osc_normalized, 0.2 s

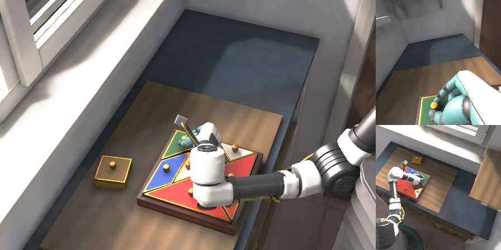R 469 -389 69, 41 -60 -68, -81 -58 2, 4, tips 15 32 124, 16 57 126, 7 45 63, -10 43 56, -22 42 51. Base. Camera 678 507 1084, -16 -67 -72, -97 23 0

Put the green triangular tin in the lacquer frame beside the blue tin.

[0.000, 0.002, -0.006, 0.000, 0.000, 0.000, 1.00, -0.004, -0.022, 0.006, -0.005, 0.019, 0.007, 0.000, 0.000, 0.000, 0.000, 0.000, 0.000, 0.000, 0.000, 0.000, 0.000, 0.000, 0.000]
